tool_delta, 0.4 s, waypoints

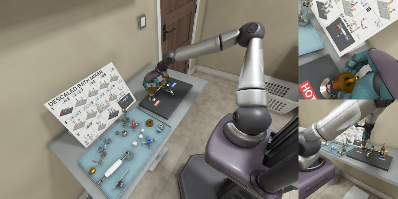R -34 576 671, 1 100 0, -99 1 12, 34, tips 14 21 124, 24 69 125, 6 70 125, -9 40 60, -21 40 55. Base. Camera 1504, -6 71 71, 100 9 0

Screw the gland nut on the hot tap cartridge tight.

R501499500500500587485t504528492i498486496m500487495r500500497l500500498 B500500500
